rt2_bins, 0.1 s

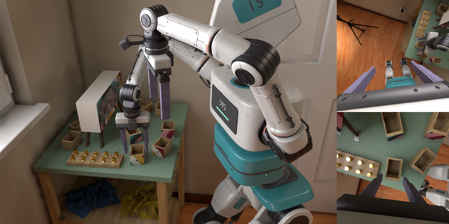R 423 -219 835, 0 0 -100, -97 25 0, 74. L 371 28 1162, 0 0 -100, 0 -100 0, 128. Base. Camera 568 879 1630, -22 -84 -49, -96 27 -4

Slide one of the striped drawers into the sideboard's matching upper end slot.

0 128 128 125 128 128 128 108 128 128 128 128 128 128 0 128 128 128
